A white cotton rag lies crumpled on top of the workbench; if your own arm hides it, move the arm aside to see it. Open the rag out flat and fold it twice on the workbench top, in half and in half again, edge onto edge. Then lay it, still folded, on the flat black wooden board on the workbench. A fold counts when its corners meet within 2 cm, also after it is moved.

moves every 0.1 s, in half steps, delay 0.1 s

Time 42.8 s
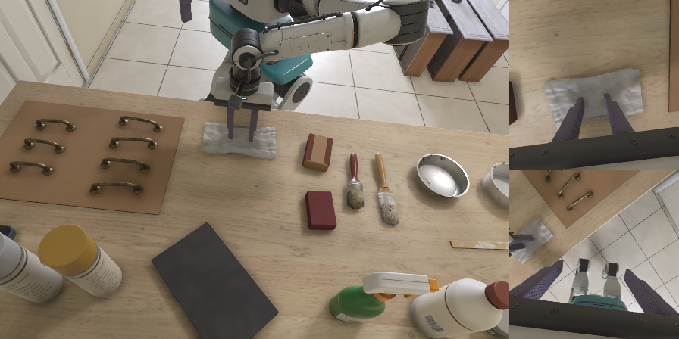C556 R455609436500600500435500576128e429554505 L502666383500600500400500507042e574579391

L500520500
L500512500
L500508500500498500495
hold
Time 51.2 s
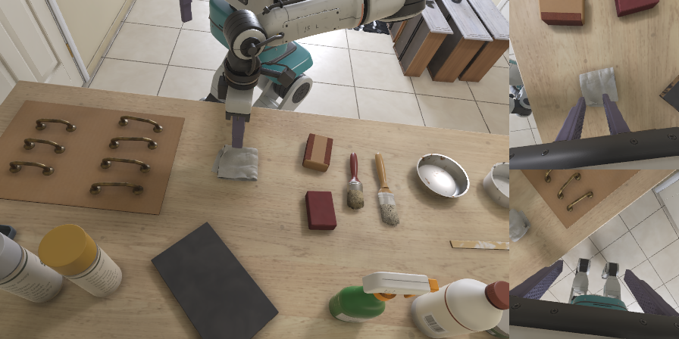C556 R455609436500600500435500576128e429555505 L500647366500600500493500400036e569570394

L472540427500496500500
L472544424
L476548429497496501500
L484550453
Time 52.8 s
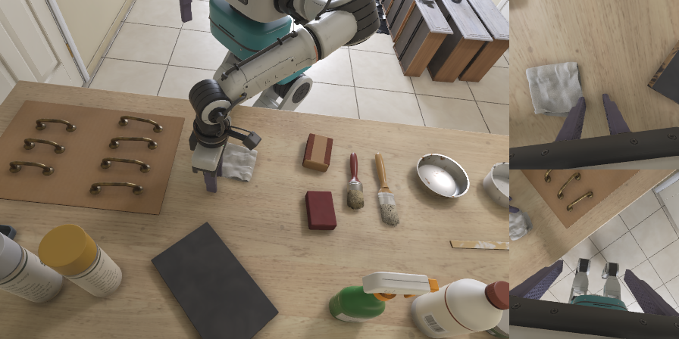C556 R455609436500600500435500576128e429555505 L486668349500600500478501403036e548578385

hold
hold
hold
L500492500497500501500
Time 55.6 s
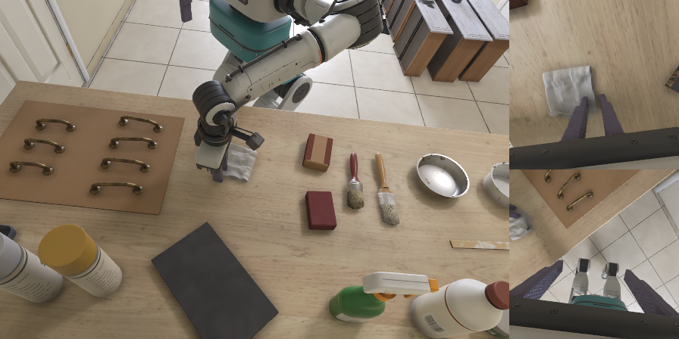C556 R455609436500600500435500576128e429555505 L490668355502599510474510404024e550579385

hold
hold
hold
L500508500500500500495
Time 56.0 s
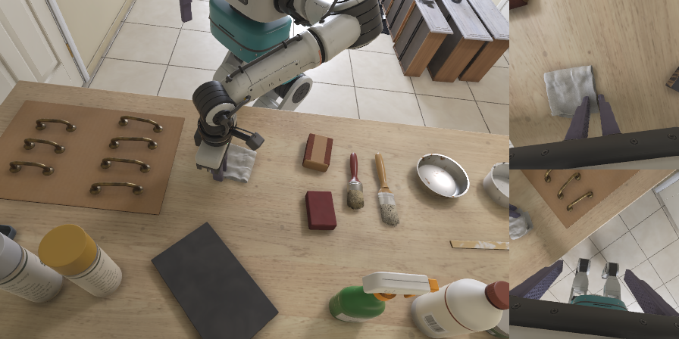C556 R455609436500600500435500576128e429555505 L490668355502599510474511404019e550579385

hold
L501508498498500499496
hold
L503508499500500500497
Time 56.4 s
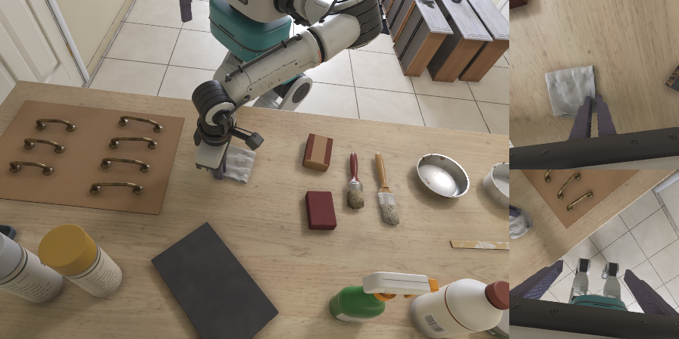C556 R455609436500600500435500576128e429555505 L490668355503599510474510404011e550579385

hold
L504510500501500498497
hold
hold
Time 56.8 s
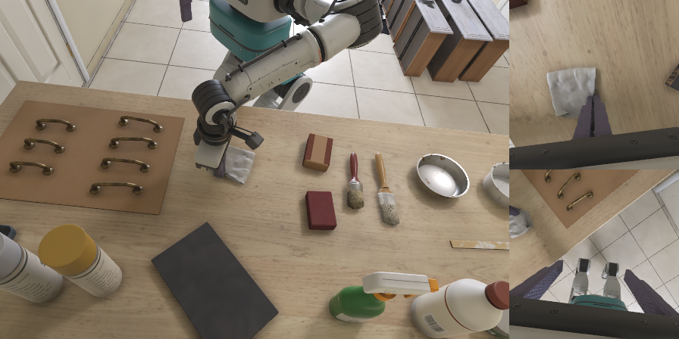C556 R455609436500600500435500576128e429555505 L489667355502599510474510404003e550579385

hold
hold
hold
hold
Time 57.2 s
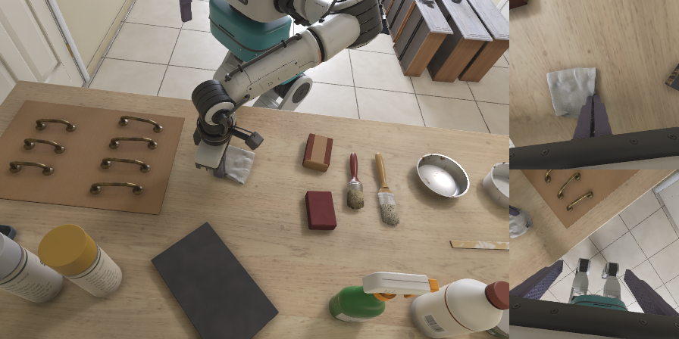C556 R455609436500600500435500576128e429555505 L489667355502599510474510404003e550579385

hold
L505498503493502501500
L504484509487504502500
L502470514487506504500e525472517
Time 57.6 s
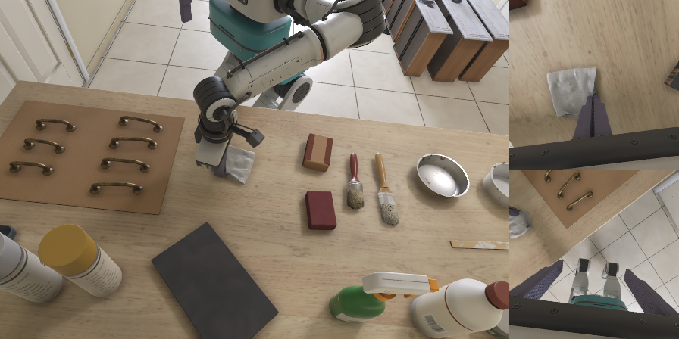C556 R455609436500600500435500576128e429555505 L490667356502600507472507404003e551578385

L500462518487506502500e522472518
L501462525493508501500
L505464530500510500500
L508466533503512499500
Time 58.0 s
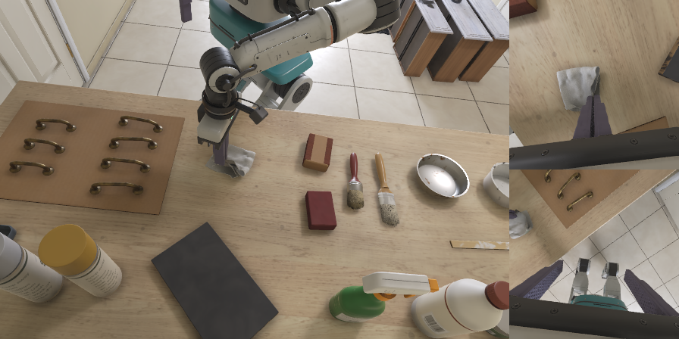C556 R455609436500600500435500576128e429555505 L490659360500600499467499406003e557573389

L506470537501512498500
L507476535500512500500
L507482531500510500500
L506490519
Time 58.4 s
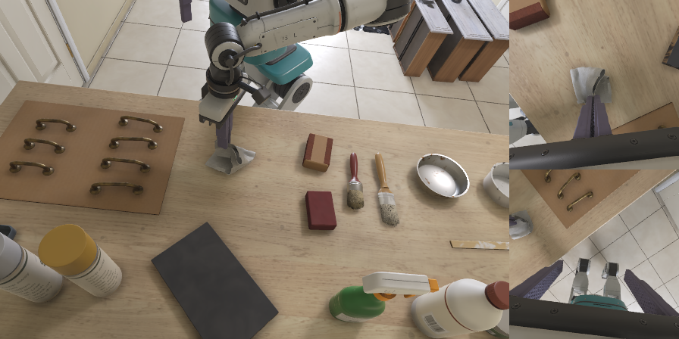C556 R455609436500600500435500576128e429555505 L492653368500600499459499409003e562571391

hold
hold
hold
hold
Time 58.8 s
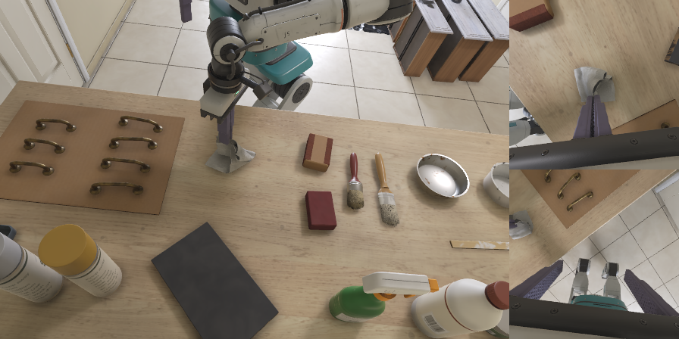C556 R455609436500600500435500576128e429555505 L492652369500600500458500409003e563571391

hold
hold
L496506491509500496500
L490514481518500491500
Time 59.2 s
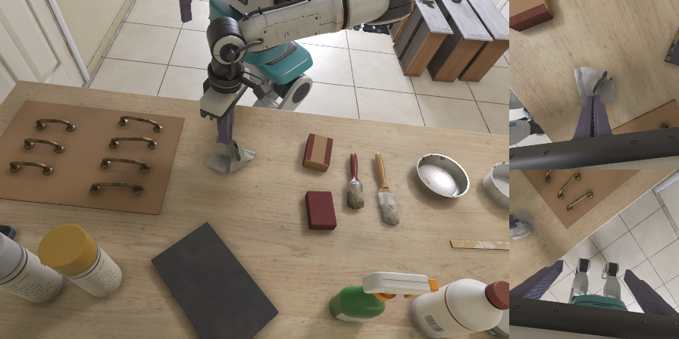C556 R455609436500600500435500576128e429555505 L492652369500600500458501409003e563570391

L484520474523500490500
L485522472525500491500
L486524475523500490500
L489526478521500490500
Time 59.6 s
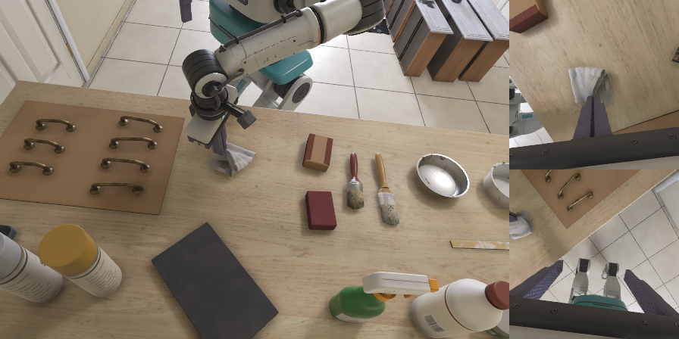C556 R455609436500600500435500576128e429555505 L489656364509598519459521411003e549573387

L489528483517500493500
L492528485513500496500
L495526488506500497500
L496524491
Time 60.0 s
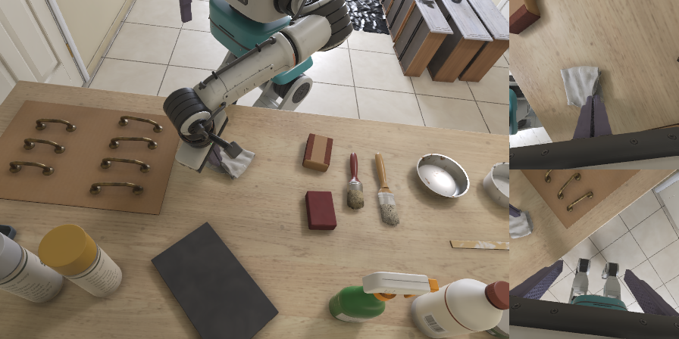C556 R455609436500600500435500576128e429555505 L487662360514594531460534415003e536580384

L498514495
hold
L500502500
hold
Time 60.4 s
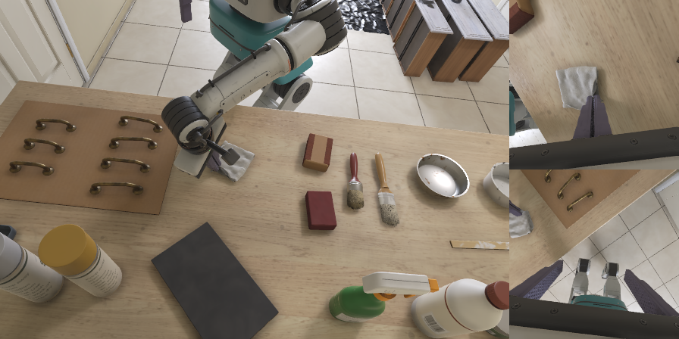C556 R455609436500600500435500576128e429555505 L487665359514594531460534415003e534582383

hold
hold
hold
L500500500500500500517
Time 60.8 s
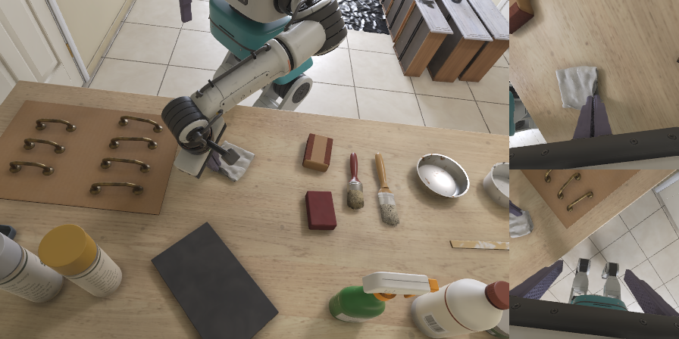C556 R455609436500600500435500576128e429555505 L487665359514594530460534415003e534582383

hold
hold
hold
hold
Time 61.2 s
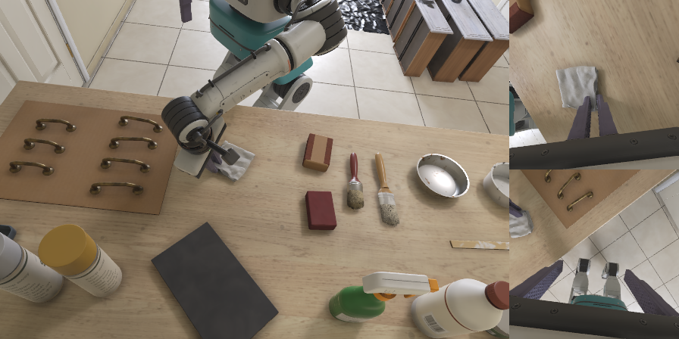C556 R455609436500600500435500576128e429555505 L487665359514594530460534415020e534582383

hold
hold
hold
L497476492497500501500
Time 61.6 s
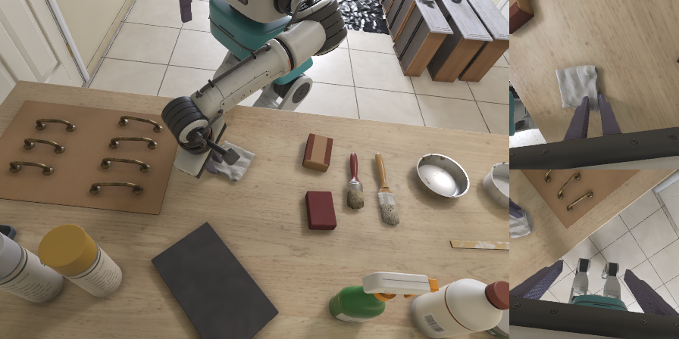C556 R455609436500600500435500576128e429555505 L487665359514594530460534415020e534582383

L498454490494500503505
L513446509485500508500
L534450534475500509511
L548454550471500512500
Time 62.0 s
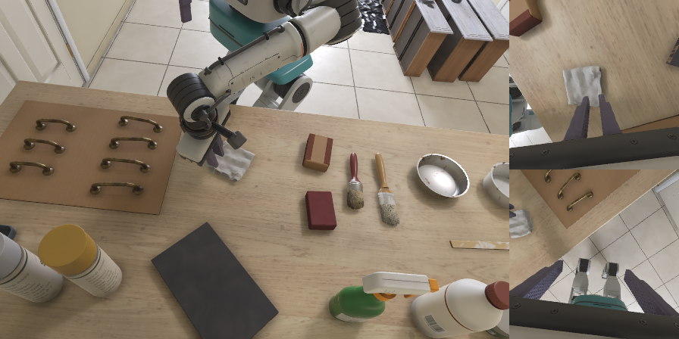C556 R455609436500600500435500576128e429555505 L489656360510597522459524412021e540577385

L549460557470500514504
L540470550477500510500e601492535
L529480535485500508500e566500525
L518490518492500503500
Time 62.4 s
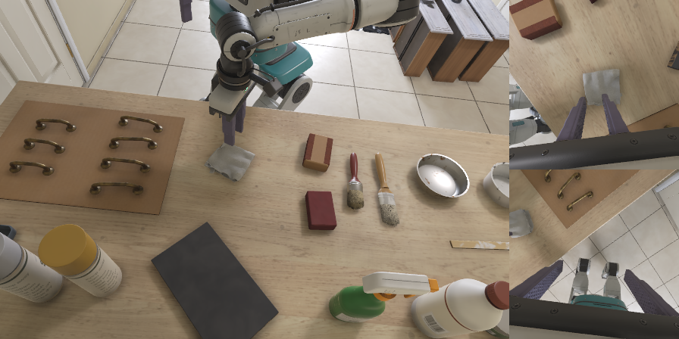C556 R455609436500600500435500576128e429555505 L498648371500600502458502409034e567572392

hold
hold
hold
L492504494504518500506
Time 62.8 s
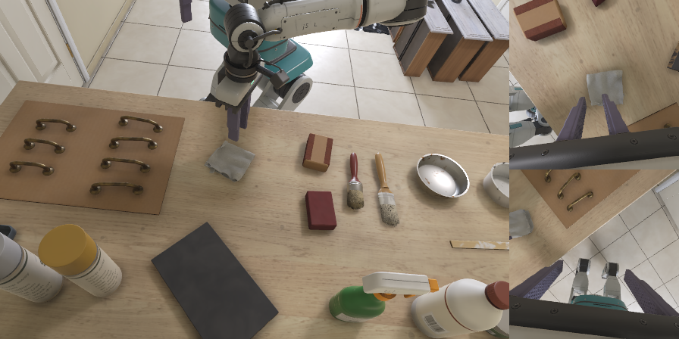C556 R455609436500600500435500576128e429555505 L499647372500600499458499409034e571572394

L484508487509538500515
L478512482512554499500
L473514479513566500520
L472514476515572501500
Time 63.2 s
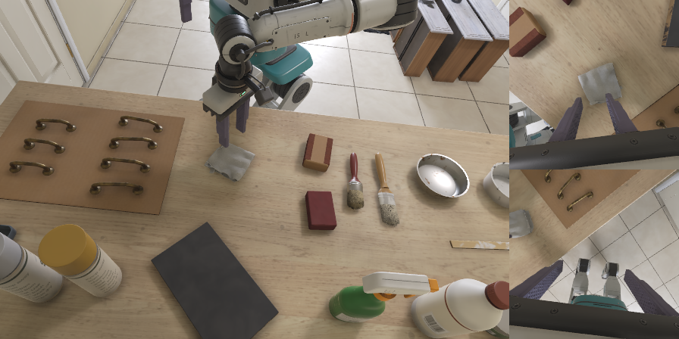C556 R455609436500600500435500576128e429555505 L496649369501600506431505427057e566573391

L471514474513572500510
L470516475513572500500
L470516475515572501509
L471514474514574503500
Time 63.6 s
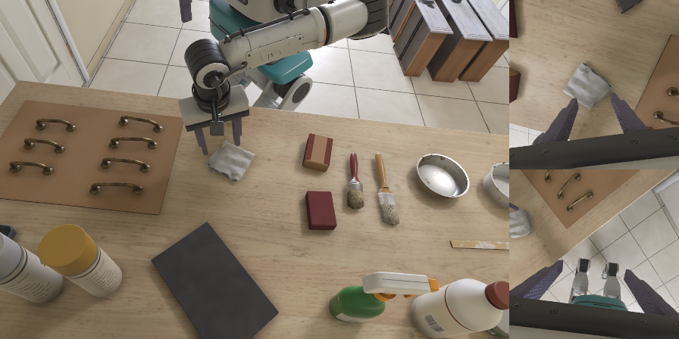C556 R455609436500600500435500576128e429555505 L489652364508598516404512475076e552575387

L470514475514574503509
L472514476512572502500
L474516477512568502504
L478512482511554501500
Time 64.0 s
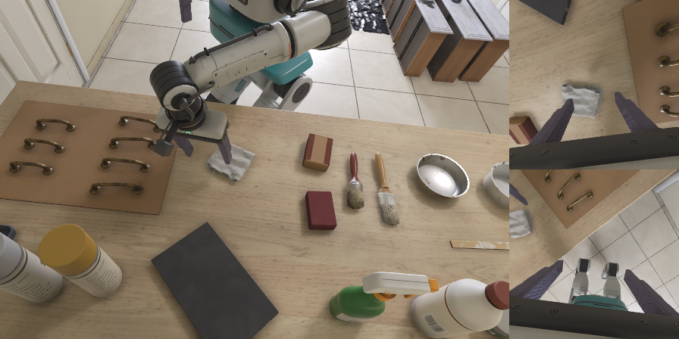C556 R455609436500600500435500576128e429555505 L483655358517596520405510531090e536580384

L484508487507540499500
L490504493502522501500
hold
hold
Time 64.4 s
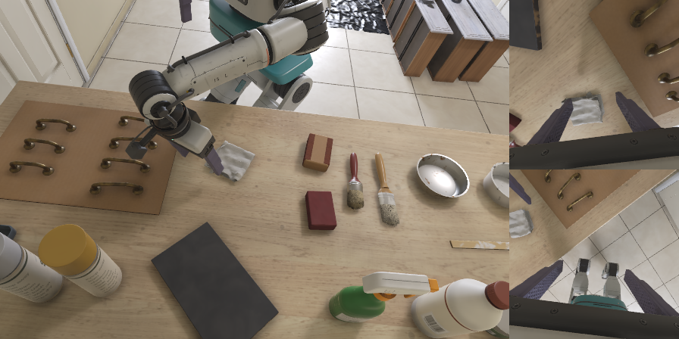C556 R455609436500600500435500576128e429555505 L480657356522596520416508554090e527584384

L498506499488494510476
L495514497478490520460
L494516499473488526460
L493520501472488528460
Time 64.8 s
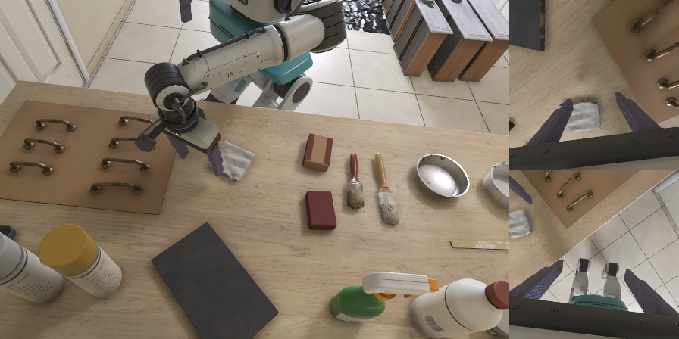C556 R455609436500600500435500576128e429555505 L479659356511599510413505549090e534581384

L494526503484492519500
L497530505496496507466
L499528502
L501522503
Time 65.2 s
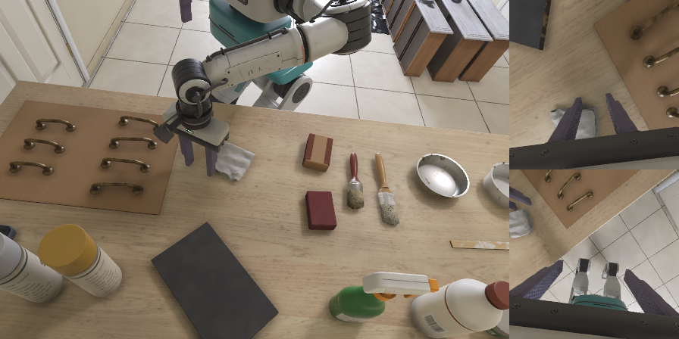C556 R455609436500600500435500576128e429555505 L478665356500600500410500544050e546581383

L501520503
L500518500
L500512500
hold
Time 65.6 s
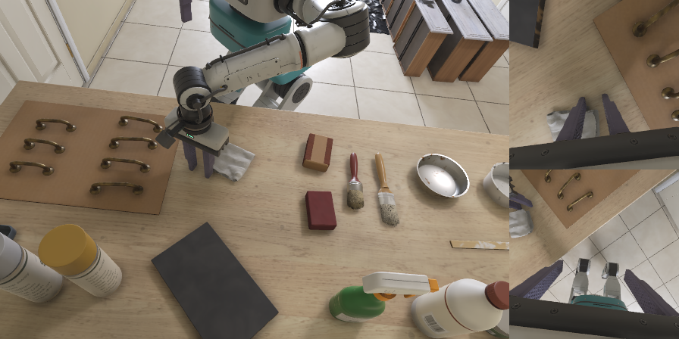C556 R455609436500600500435500576128e429555505 L478668357500600500410500544035e546583383

L495508504
L489508508
L486508511
L486508511
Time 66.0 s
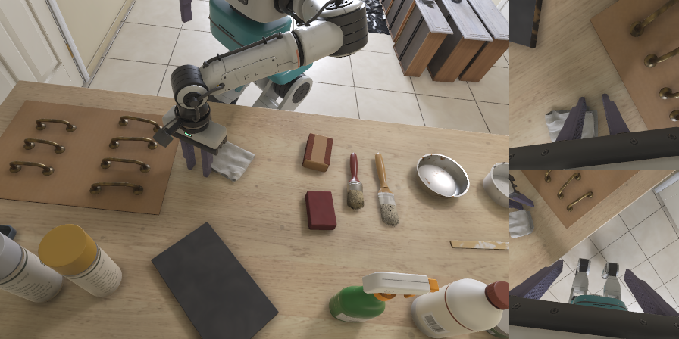C556 R455609436500600500435500576128e429555505 L476668358500600500410500544035e545582383

L486508511
L486508511
L491508509
hold
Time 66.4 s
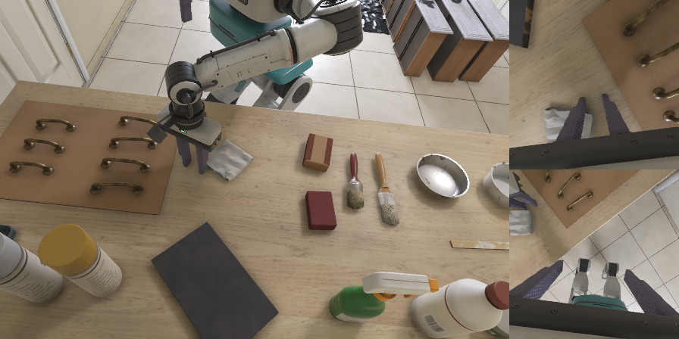C556 R455609436500600500435500576128e429555505 L474668360500600500410501544035e542582383

hold
hold
L499490502
L500474500502500501503
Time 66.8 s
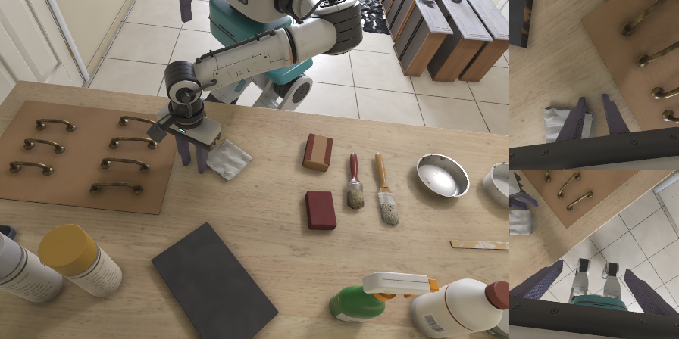C556 R455609436500600500435500576128e429555505 L474668360500600500410500544035e542582383

L509466496
L520470492499500502508
L530480486
L535486484500500500504
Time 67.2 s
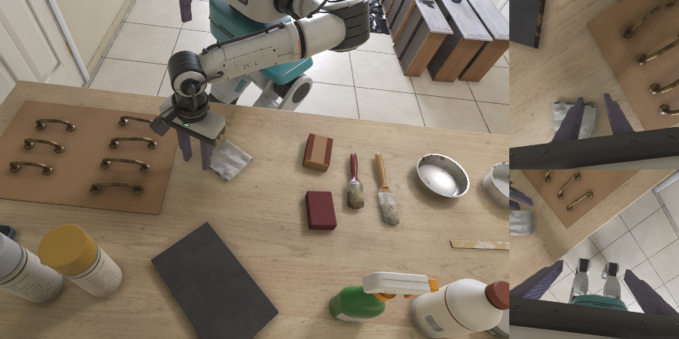C556 R455609436500600500435500576128e429555505 L476662359499600500410499544043e545580384

L532490485
L530490486
L518496491
hold
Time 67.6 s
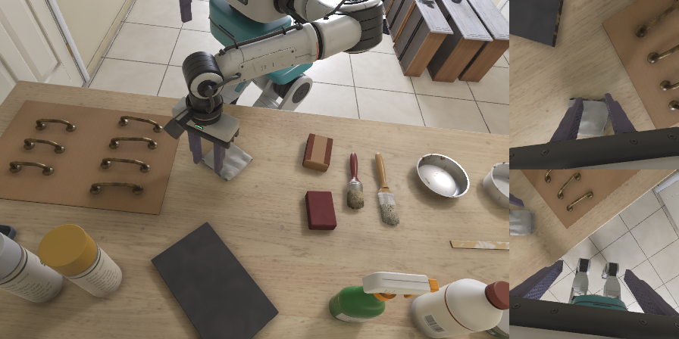C556 R455609436500600500435500576128e429555505 L483659355499600500410499544046e552581384

L500500500
hold
L502502501
L503514506497498496500
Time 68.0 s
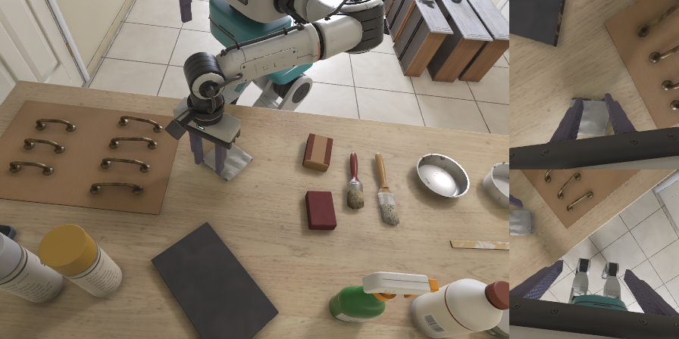C556 R455609436500600500435500576128e429555505 L484659355499600500410500544046e552581384

L506526510497498494500
L503528508498498495500
L501526503
L500524500
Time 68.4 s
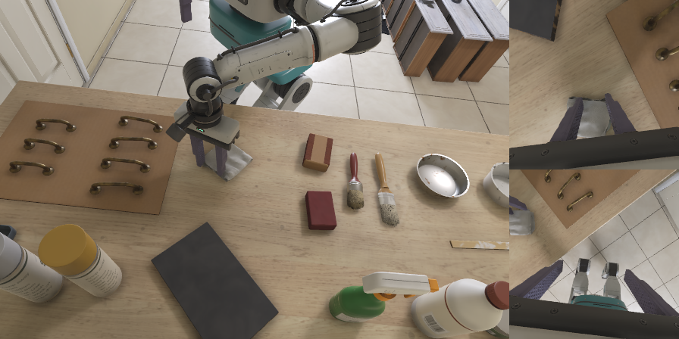C556 R455609436500600500435500576128e429555505 L484665357503600498410503543046e551581384

L500522500500500500505
L499516502
L496512503500500500513
L494512503
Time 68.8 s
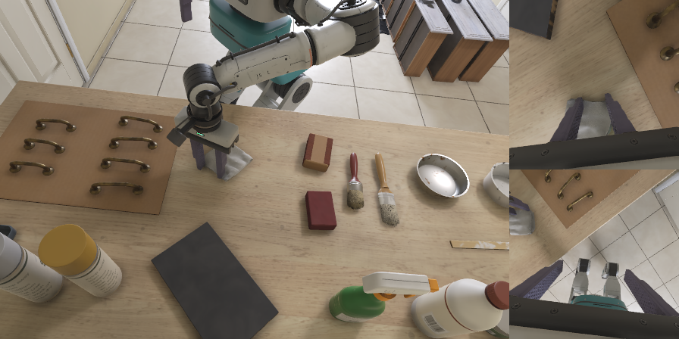C556 R455609436500600500435500576128e429555505 L484667357503600498410503543046e550582383

L494512503
L495512504
hold
hold
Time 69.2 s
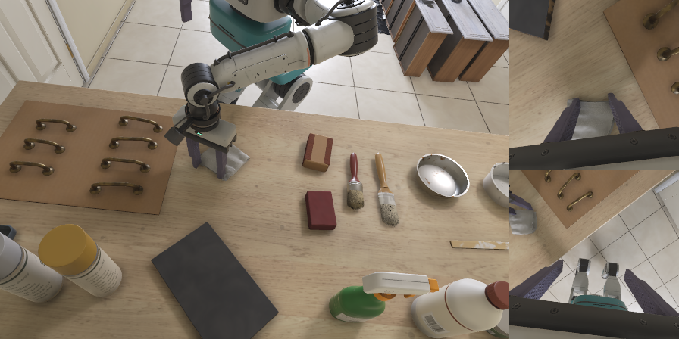C556 R455609436500600500435500576128e429555505 L483668357503600498410503542058e550582383

hold
L502492501502500501500
L502472501503498504497
L506462505502484505500
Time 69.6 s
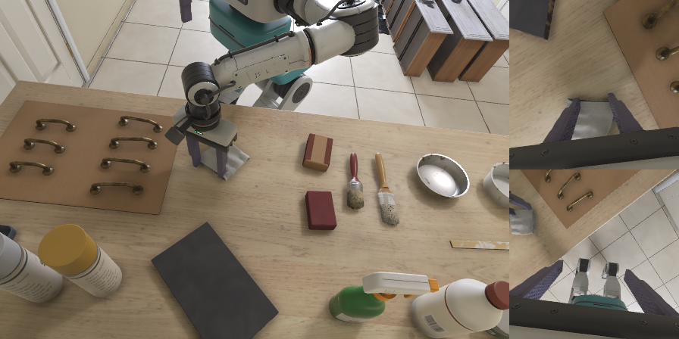C556 R455609436500600500435500576128e429555505 L483666358502600499409502542059e550582383

L512464511501466503492
L519470516500446500500
L526472520500434500495
L526472523500430500500
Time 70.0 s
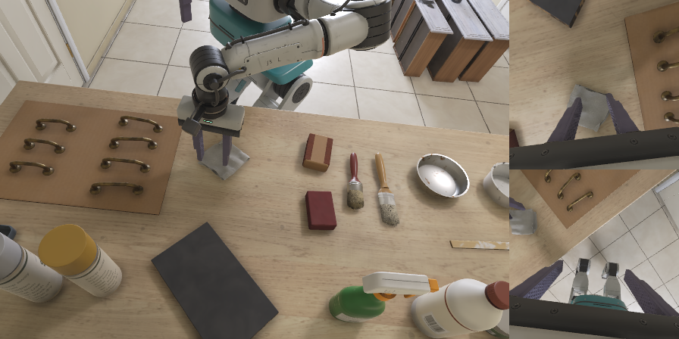C556 R455609436500600500435500576128e429555505 L486659360500600500401500512046e555579385

L526474523500428500495
L526474523500428500500
L526474523501428498495
L526474523503428499500
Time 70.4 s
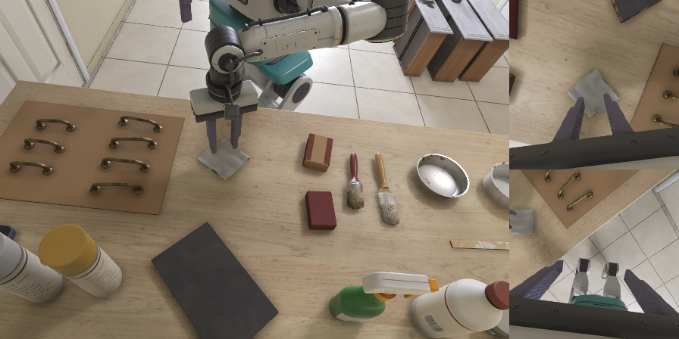C556 R455609436500600500435500576128e429555505 L492653365499600499409499459036e563577388

L526476520500432500500
L520480517500446500500
L514486512501462498500
L506494505501480498500
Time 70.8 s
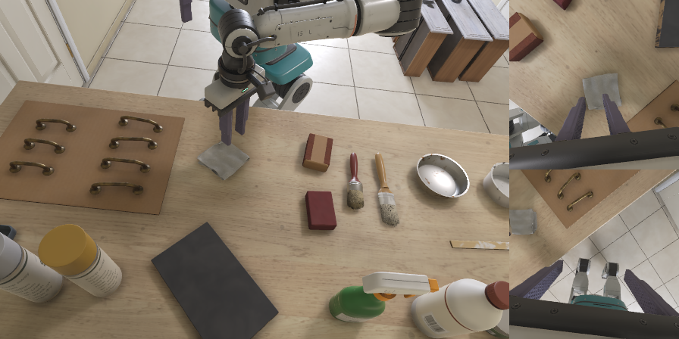C556 R455609436500600500435500576128e429555505 L497648369499600499436499423036e569575391

L502498501500494500497
L500500500500500500497
L500500500500500500497
L500500500500500500497
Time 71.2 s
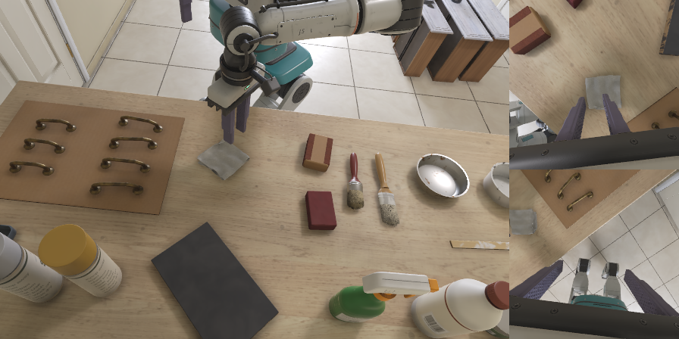C556 R455609436500600500435500576128e429555505 L498647370500600500441500419033e570575391

hold
hold
L501506503500482500500
L502510505500462500503
